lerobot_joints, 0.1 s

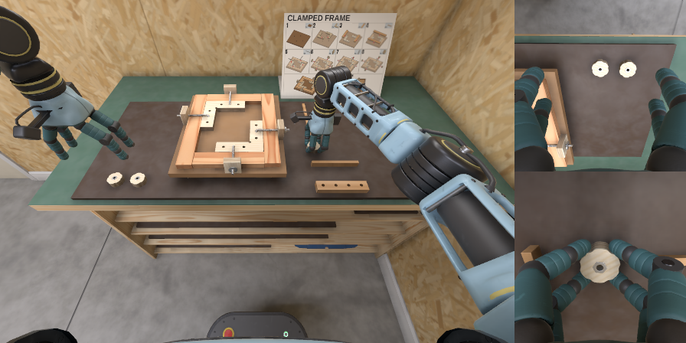R joints 74 16 -66 43 65 -91 24, 624 -184 29, 0 0 -100, 100 0 0, 16, tips 19 -16 130, 19 16 131, -19 16 131, -19 -17 131. L joints 81 69 -63 103 91 -109 -56, 450 347 199, 0 0 -100, 0 100 0, 109, tips 19 62 132, 19 -63 131, -19 -63 131, -19 63 132. Torso joints 685. Base. Head 0 52. Camera 130 1 528, 61 0 -79, 0 -100 0
{"right_j1.pos": 73.5, "right_j2.pos": 15.7, "right_j3.pos": -66.3, "right_j4.pos": 43.3, "right_j5.pos": 65.3, "right_j6.pos": -90.8, "right_j7.pos": 23.8, "right_grip.pos": 15, "right_thumb_x.pos": 19.1, "right_thumb_y.pos": -16.3, "right_thumb_z.pos": 130.2, "right_index_x.pos": 18.6, "right_index_y.pos": 16.3, "right_index_z.pos": 130.7, "right_middle_x.pos": -18.6, "right_middle_y.pos": 16.4, "right_middle_z.pos": 130.6, "right_ring_x.pos": -18.6, "right_ring_y.pos": -17.1, "right_ring_z.pos": 130.9, "left_j1.pos": 81.4, "left_j2.pos": 68.8, "left_j3.pos": -62.5, "left_j4.pos": 103.4, "left_j5.pos": 91.4, "left_j6.pos": -109.5, "left_j7.pos": -56.1, "left_grip.pos": 98, "left_thumb_x.pos": 18.6, "left_thumb_y.pos": 62.4, "left_thumb_z.pos": 131.6, "left_index_x.pos": 18.6, "left_index_y.pos": -63.2, "left_index_z.pos": 131.3, "left_middle_x.pos": -18.6, "left_middle_y.pos": -62.9, "left_middle_z.pos": 131.3, "left_ring_x.pos": -18.6, "left_ring_y.pos": 63.2, "left_ring_z.pos": 131.5, "t1.pos": 685.3, "forward.pos": 0.0, "left.pos": 0.0, "turn_left.pos": 0.0, "pan.pos": 0.0, "tilt.pos": 52.0}

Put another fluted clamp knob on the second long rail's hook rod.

{"right_j1.pos": 73.5, "right_j2.pos": 17.9, "right_j3.pos": -66.0, "right_j4.pos": 47.1, "right_j5.pos": 65.8, "right_j6.pos": -92.3, "right_j7.pos": 23.1, "right_grip.pos": 1, "right_thumb_x.pos": 18.8, "right_thumb_y.pos": -7.8, "right_thumb_z.pos": 127.4, "right_index_x.pos": 18.6, "right_index_y.pos": 2.2, "right_index_z.pos": 124.7, "right_middle_x.pos": -18.6, "right_middle_y.pos": 2.7, "right_middle_z.pos": 125.6, "right_ring_x.pos": -18.6, "right_ring_y.pos": -1.3, "right_ring_z.pos": 124.9, "left_j1.pos": 80.8, "left_j2.pos": 69.1, "left_j3.pos": -62.7, "left_j4.pos": 103.1, "left_j5.pos": 91.0, "left_j6.pos": -108.8, "left_j7.pos": -54.3, "left_grip.pos": 79, "left_thumb_x.pos": 18.6, "left_thumb_y.pos": 51.4, "left_thumb_z.pos": 131.6, "left_index_x.pos": 18.6, "left_index_y.pos": -52.2, "left_index_z.pos": 131.3, "left_middle_x.pos": -18.6, "left_middle_y.pos": -51.9, "left_middle_z.pos": 131.3, "left_ring_x.pos": -18.6, "left_ring_y.pos": 52.2, "left_ring_z.pos": 131.5, "t1.pos": 685.3, "forward.pos": 0.0, "left.pos": 0.0, "turn_left.pos": 0.0, "pan.pos": 0.0, "tilt.pos": 52.0}
